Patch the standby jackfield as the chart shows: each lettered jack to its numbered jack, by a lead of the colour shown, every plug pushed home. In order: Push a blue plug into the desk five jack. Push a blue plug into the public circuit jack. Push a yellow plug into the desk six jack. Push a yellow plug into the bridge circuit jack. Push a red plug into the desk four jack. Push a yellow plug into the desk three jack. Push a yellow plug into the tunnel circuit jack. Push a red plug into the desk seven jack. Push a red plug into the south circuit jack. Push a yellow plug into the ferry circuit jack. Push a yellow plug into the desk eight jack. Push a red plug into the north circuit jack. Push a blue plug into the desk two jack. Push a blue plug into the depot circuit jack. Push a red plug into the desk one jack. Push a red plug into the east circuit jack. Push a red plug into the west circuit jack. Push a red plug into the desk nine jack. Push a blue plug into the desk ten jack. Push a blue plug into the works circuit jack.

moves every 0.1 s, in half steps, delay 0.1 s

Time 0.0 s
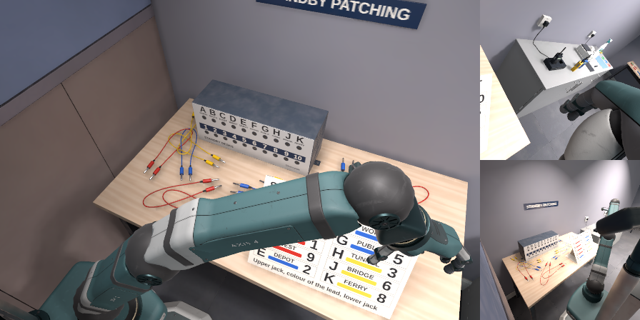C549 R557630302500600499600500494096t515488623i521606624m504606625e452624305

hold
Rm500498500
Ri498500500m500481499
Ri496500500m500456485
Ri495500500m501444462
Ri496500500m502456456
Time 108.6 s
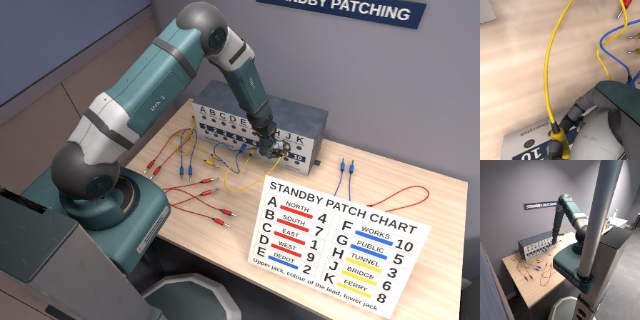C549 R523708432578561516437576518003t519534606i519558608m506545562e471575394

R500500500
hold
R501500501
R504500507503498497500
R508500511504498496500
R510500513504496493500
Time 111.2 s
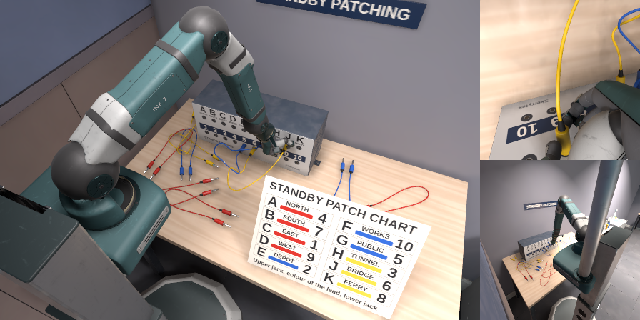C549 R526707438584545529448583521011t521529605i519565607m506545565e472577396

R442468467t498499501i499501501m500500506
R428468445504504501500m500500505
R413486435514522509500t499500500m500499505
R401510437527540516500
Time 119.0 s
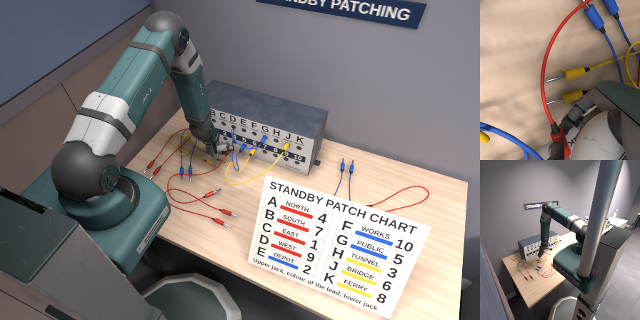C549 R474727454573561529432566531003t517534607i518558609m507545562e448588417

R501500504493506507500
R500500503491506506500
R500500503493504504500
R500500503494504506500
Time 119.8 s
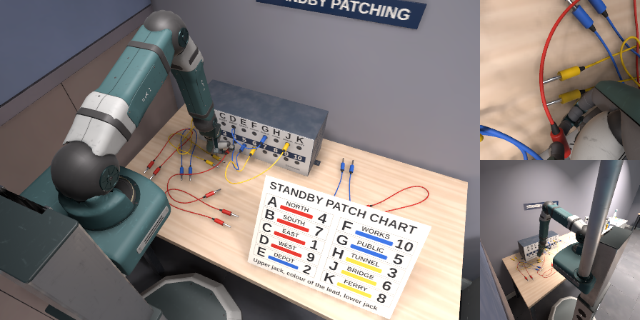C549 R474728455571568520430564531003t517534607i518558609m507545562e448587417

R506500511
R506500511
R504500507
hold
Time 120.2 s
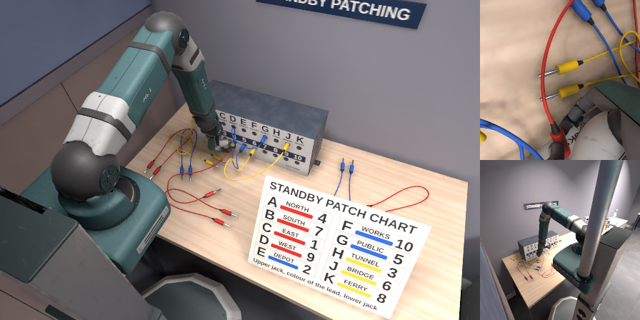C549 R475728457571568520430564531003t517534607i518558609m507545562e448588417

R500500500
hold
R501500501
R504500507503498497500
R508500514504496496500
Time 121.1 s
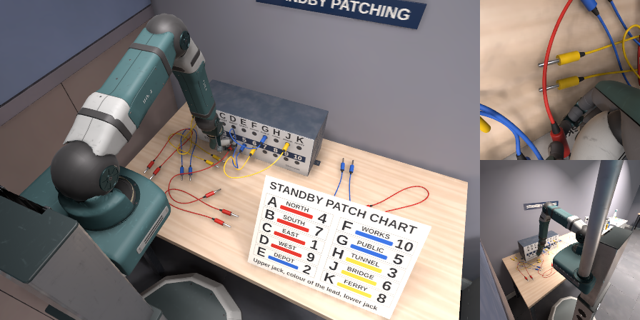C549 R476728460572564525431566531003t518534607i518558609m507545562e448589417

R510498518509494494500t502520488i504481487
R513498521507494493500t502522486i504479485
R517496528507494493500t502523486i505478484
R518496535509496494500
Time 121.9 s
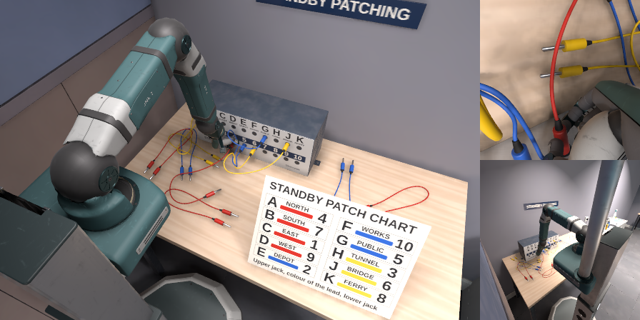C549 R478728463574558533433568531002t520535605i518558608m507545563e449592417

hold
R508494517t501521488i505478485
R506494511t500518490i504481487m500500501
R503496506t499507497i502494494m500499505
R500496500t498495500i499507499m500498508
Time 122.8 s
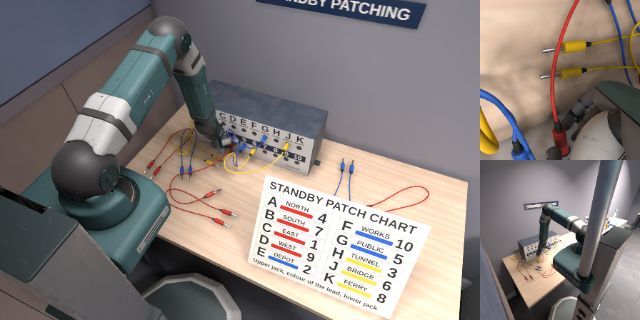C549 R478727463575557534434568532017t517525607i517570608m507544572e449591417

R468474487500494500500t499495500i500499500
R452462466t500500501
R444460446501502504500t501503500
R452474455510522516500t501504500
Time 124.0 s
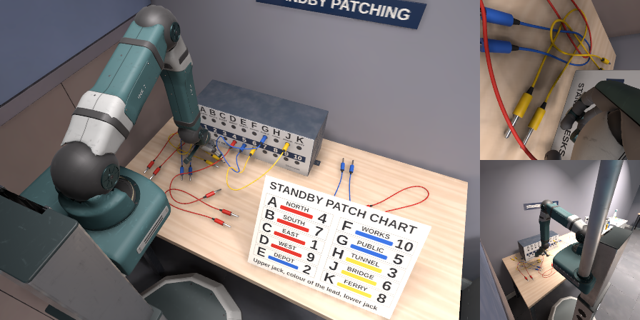C549 R461725452556583503458525587018t517524607i517570608m507543574e443585417

R490518501521554535500
R493516501521552535500
R493516501520550534500
R493514499517540528500
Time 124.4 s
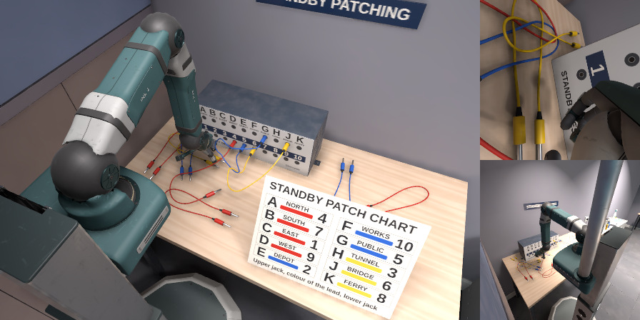C549 R459729452533594499493504600018t517524607i517570608m507543574e445589418

R494510500513528518500
R497506500507514510500
hold
hold
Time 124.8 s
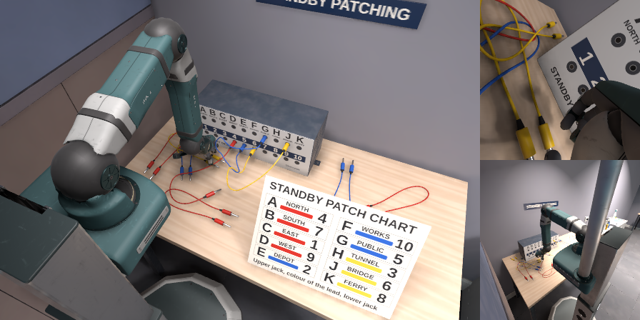C549 R458732452521598501511496599018t517524607i517570608m507543574e446592419

hold
R487514496500498500500
R477528491500496500500
R480536491500496500500
R487536496
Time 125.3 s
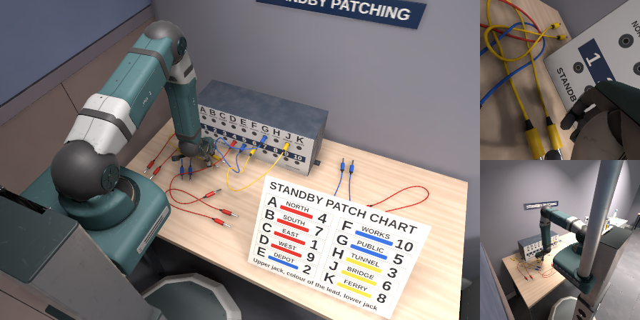C549 R455734451521598502509496600018t517524607i517570608m507543574e445595420

R493532499500498500500
R497528500
R499516499
hold
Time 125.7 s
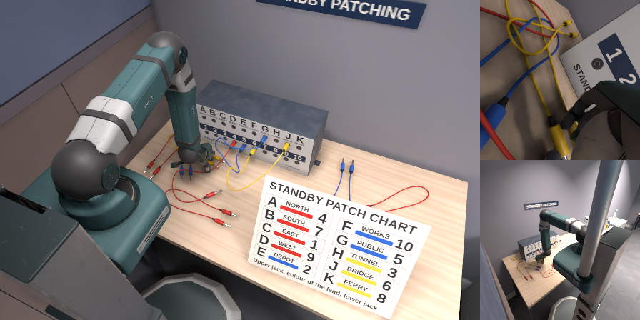C549 R454741451521598502508496600018t517524607i517570608m507543574e444602421

R500504500
hold
hold
hold
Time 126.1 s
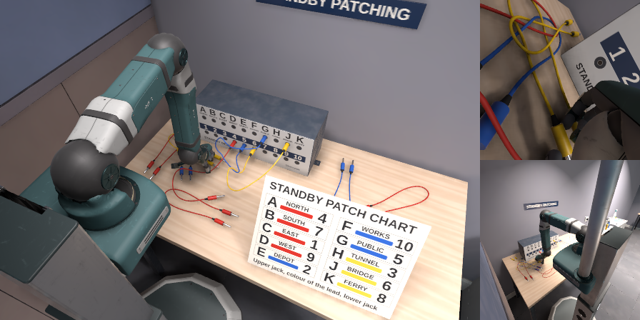C549 R453742450521598502508497600017t516524606i517570607m507543574e444602421

Rt501503500i500495500
hold
hold
Rt501503500i500495500
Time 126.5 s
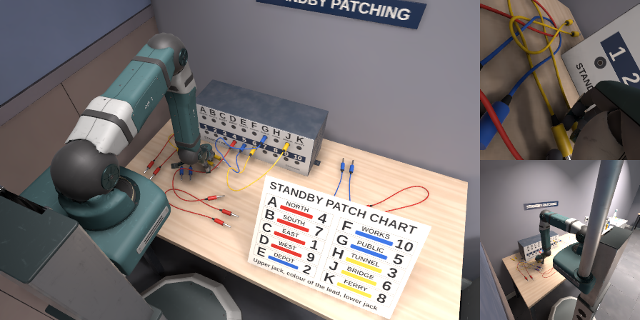C549 R453742450521598502508497600015t516526606i517566607m507543574e444602421

hold
Rt501503501i500496501
Rt501503501i500496501
Rt501504501i500496501
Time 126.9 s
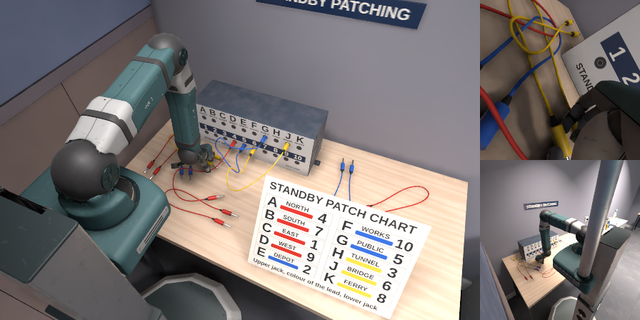C549 R453742450521598502508496600010t516528606i518562607m507543574e444602421

Rt501500500i500499500
Rt501502499i501497499m500500499
Rt501504498i501495498m500500497
Rt501505498
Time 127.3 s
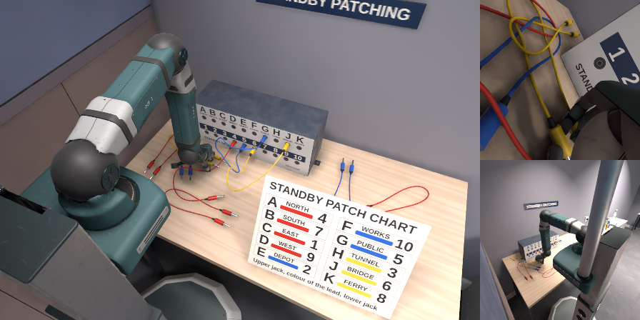C549 R453742451521598502508496600007t517530606i518560608m507543574e444602421

Ri501495498m500500497
Rt501504499m500500497
Rm500500497
Rm500500497
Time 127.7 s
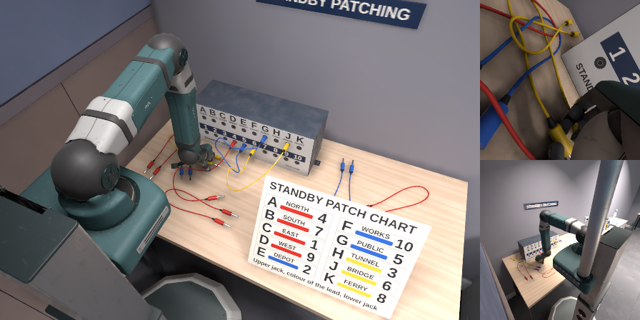C549 R453742451521598502508496600004t517532606i519559607m507543571e444603421

hold
Rt501505498i501493498m500500497
Rt501509495i501489495m500500497
R500500500t502513494i502486493m500500497
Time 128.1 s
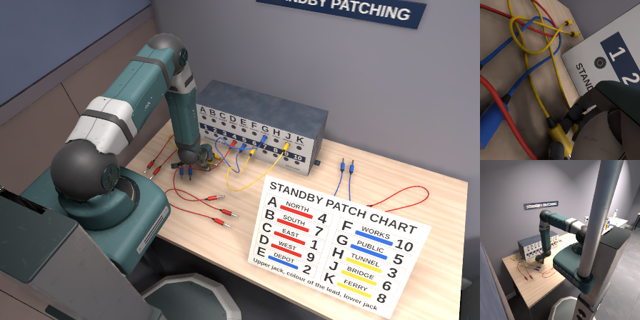C549 R453742450521598502508496600003t517533606i519559607m507544567e444603421

R489488503500496500500m500501498
R477468506500494500500t501511495i502488494m500501498
R473440496500494500500t502507497i499492497m500501498
R473418482500494500500t502506498i499493498
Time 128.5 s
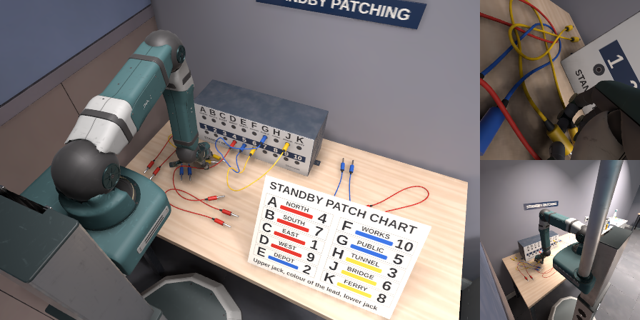C549 R451739451521598502506496600002t516534606i521557607m507544564e442599422

R473408465494496503500t502507497i501492497
R475408449487498504500t501508496i501490495
R475414435476498507500t502510495i502489494
R476422425467498510500t502511494i503488493
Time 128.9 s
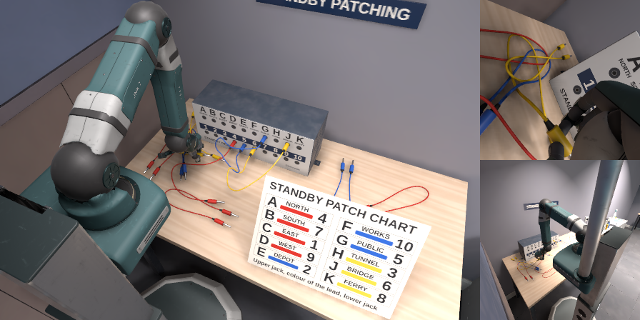C549 R445720444520598499503500600003t517533607i518558609m507545563e438580417

R480424424463500511500t502513493i503487492
R486418426463502511500t503514492i501486491
R496410436463506511500
R509404446466508511500
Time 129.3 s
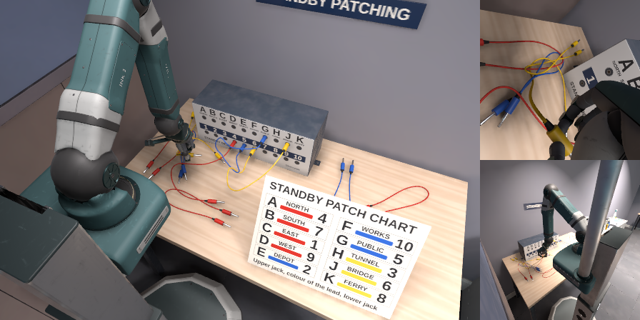C549 R441703427513596476502524597003t517534606i518558608m507545563e435557404

R521400456469512511500
R530398465469514511500
R533394473472514511500
R531392480476512510500
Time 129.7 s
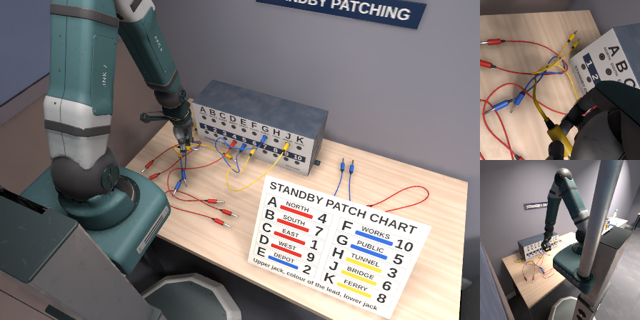C549 R443682417503589454506545589003t518534606i518558608m507545563e432540384

R527390490480508508500
R523388500484506507500
R516388510489504506500
R510388518
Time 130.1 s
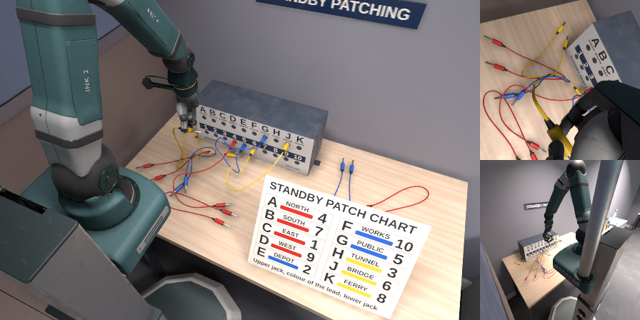C549 R449659414495582443509557581003t518534606i518558608m507545563e428532367

R507388527496498501500
R504390530
R504392530499496501500
R504392530
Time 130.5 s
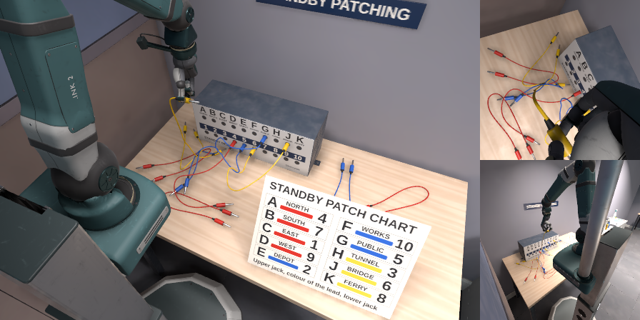C549 R450635418494580441508560580003t518534606i518558608m507545563e423529357

R504390530499498501500
R504394527499498501500
R503416523
R503438517499498501500
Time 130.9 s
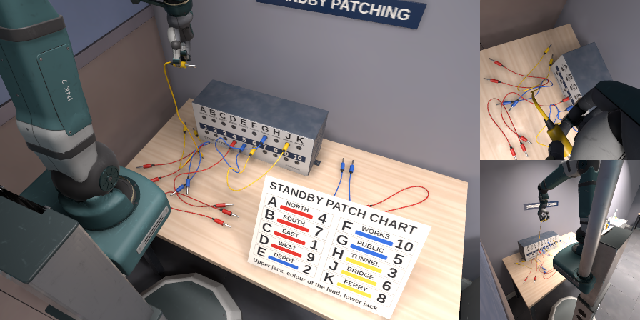C549 R451612424496580440506560580003t518534606i518558608m507545563e421528353

R501468510t501513493
R500490503
R500500500500500500500
hold
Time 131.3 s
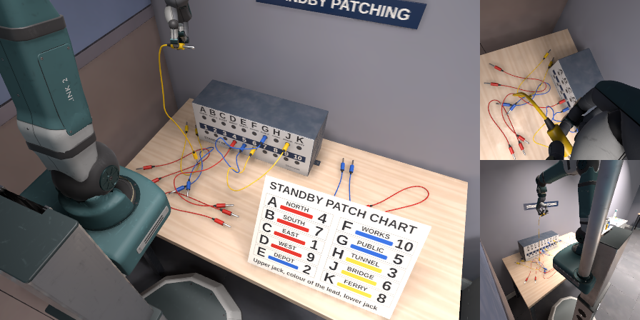C549 R451603427496580440505560580003t517534606i518558608m507545563e421528354

hold
hold
hold
hold
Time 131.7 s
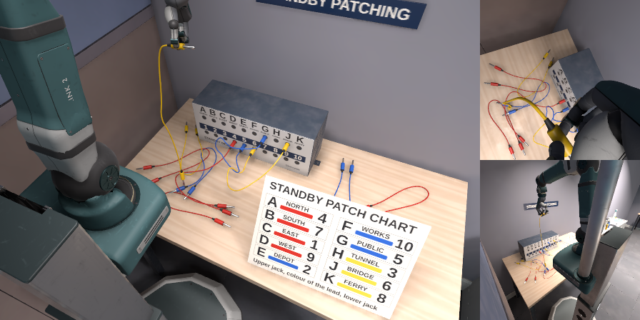C549 R451603427496580440506560580002t517534606i518558608m507545563e421528354

hold
hold
hold
hold
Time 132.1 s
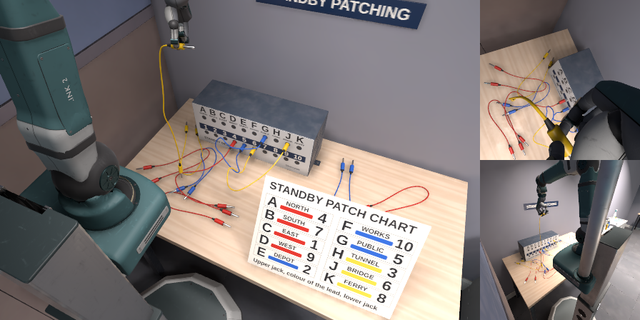C549 R451603427496580440506560580002t517534606i518558608m507545563e421528354

hold
hold
hold
hold
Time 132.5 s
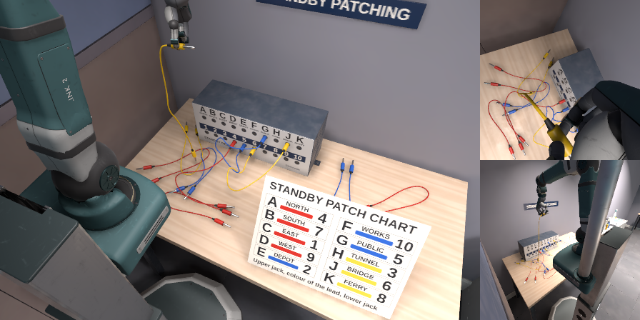C549 R451603427496580440506560580002t517534606i518558608m507545563e421528354

hold
hold
hold
hold
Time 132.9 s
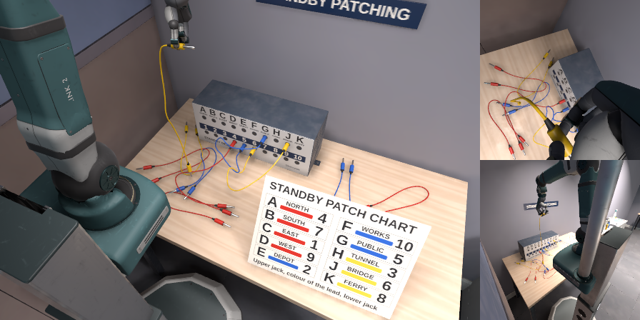C549 R451603427496580440506560580002t517534606i518558608m507545563e421528354

hold
hold
hold
hold
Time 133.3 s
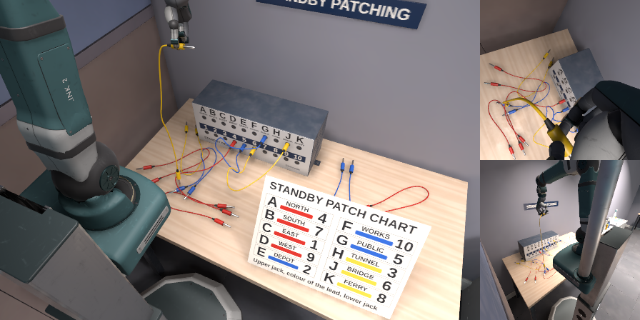C549 R451603427496580440506560580002t517534606i518558608m507545563e421528354

hold
hold
hold
hold
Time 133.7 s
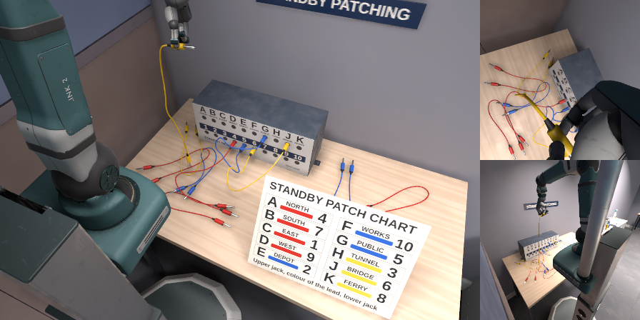C549 R451603427496580440506560580002t517534606i518558608m507545563e421528354

hold
hold
hold
hold
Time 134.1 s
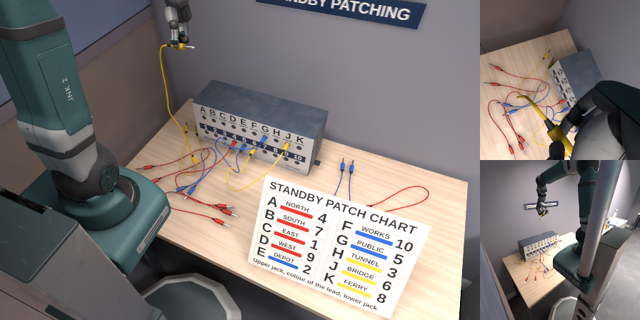C549 R451603427496580440506560580002t517534606i518558608m507545563e421528354

hold
hold
hold
hold
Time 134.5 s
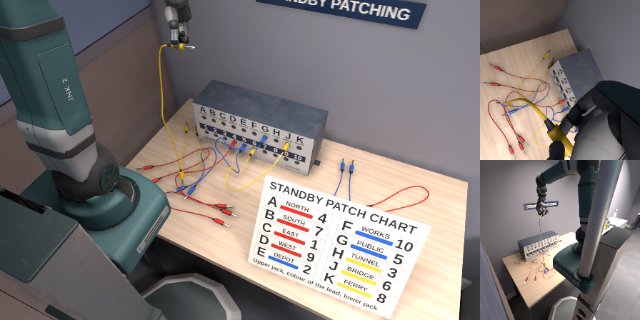C549 R451603427496580440506560580002t517534606i518558608m507545563e421528354

hold
hold
hold
hold
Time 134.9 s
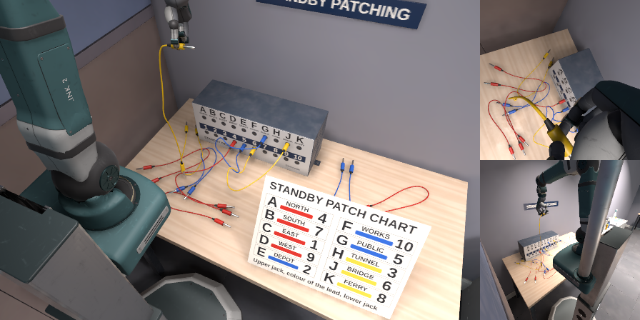C549 R451603427496580440506560580002t517534606i518558608m507545563e421528354

hold
hold
hold
hold
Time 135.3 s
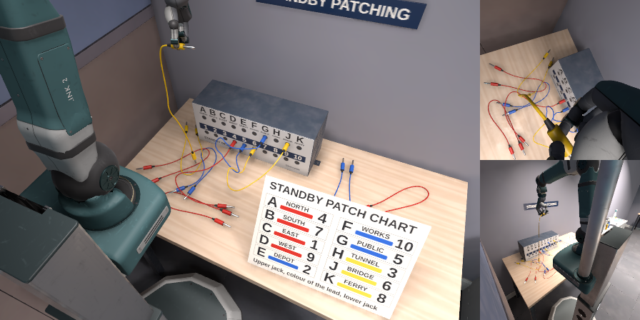C549 R451603427496580440506560580002t517534606i518558608m507545563e421528354

hold
hold
hold
hold
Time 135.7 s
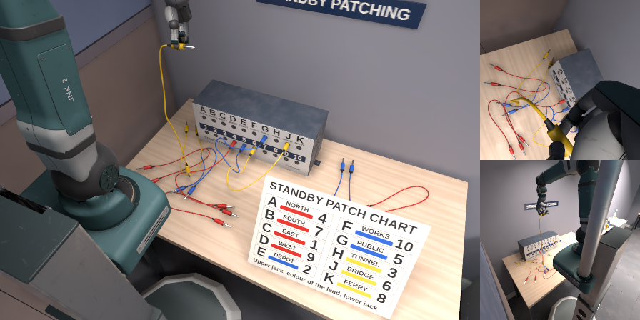C549 R451603427496580440506560580002t517534606i518558608m507545563e421528354

hold
hold
hold
hold
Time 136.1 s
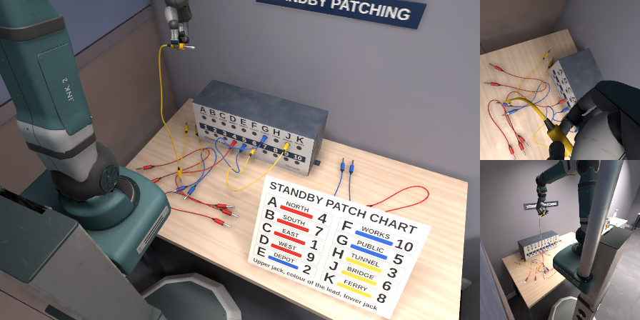C549 R451603427496580440506560580002t517534606i518558608m507545563e421528354

hold
hold
hold
hold
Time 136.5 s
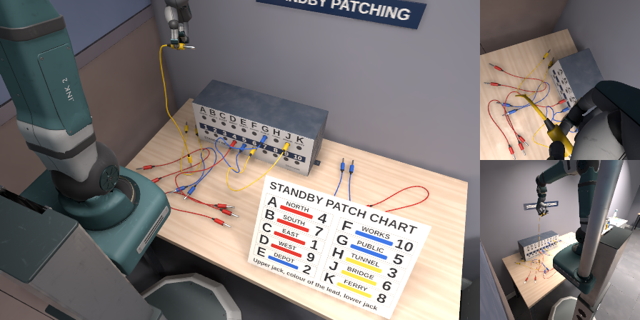C549 R451603427496580440506560580002t517534606i518558608m507545563e421528354

hold
hold
hold
hold
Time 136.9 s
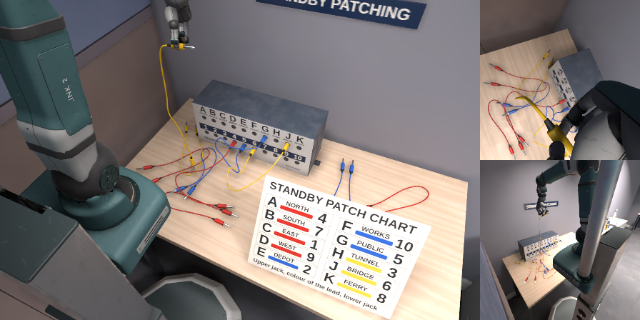C549 R451603427496580440506560580002t517534606i518558608m507545563e421528354

hold
hold
hold
hold
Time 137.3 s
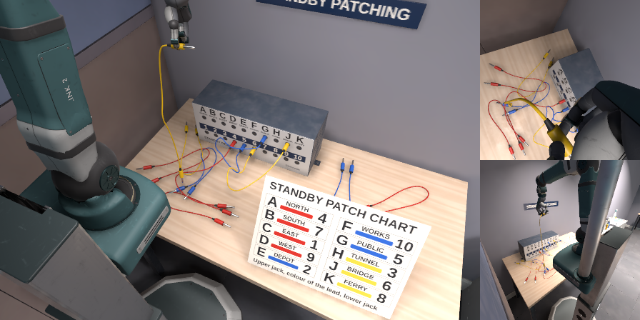C549 R451603427496580440506560580002t517534606i518558608m507545563e421528354

hold
hold
hold
hold
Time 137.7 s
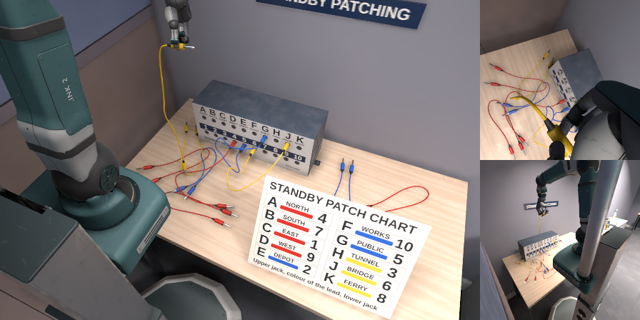C549 R451603427496580440506560580002t517534606i518558608m507545563e421528354

hold
hold
hold
hold
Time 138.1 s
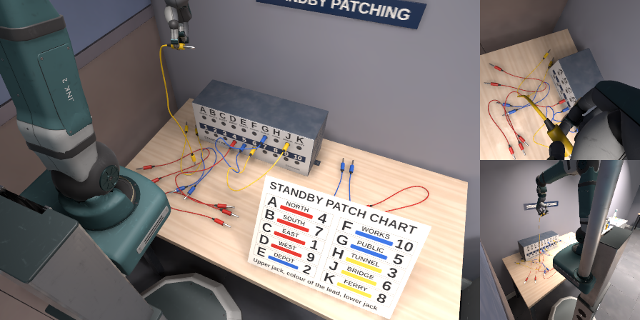C549 R451603427496580440506560580002t517534606i518558608m507545563e421528354

hold
hold
hold
hold
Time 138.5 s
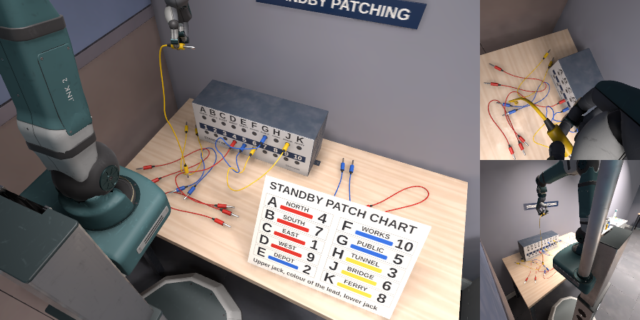C549 R451603427496580440506560580002t517534606i518558608m507545563e421528354

hold
hold
hold
hold
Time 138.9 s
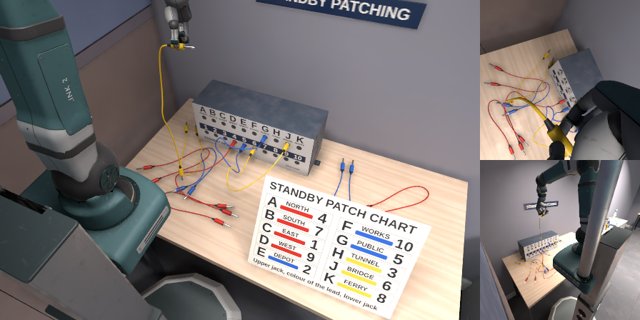C549 R451603427496580440506560580002t517534606i518558608m507545563e421528354

hold
hold
hold
hold
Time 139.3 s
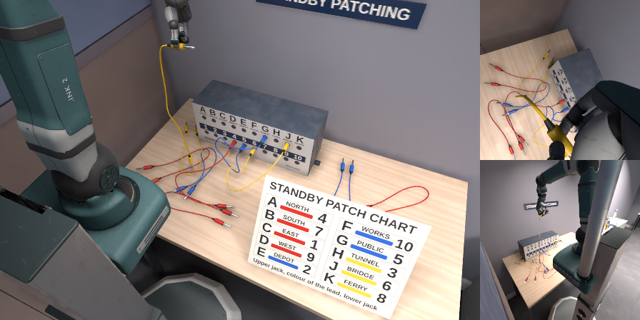C549 R451603427496580440506560580002t517534606i518558608m507545563e421528354

hold
hold
hold
hold
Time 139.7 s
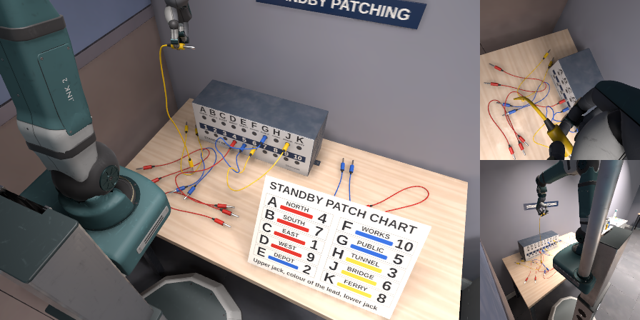C549 R451603427496580440506560580002t517534606i518558608m507545563e421528354

hold
Rt503515492i504483489
R501500499t504520489i505480485
R511508494500504500500i505479485
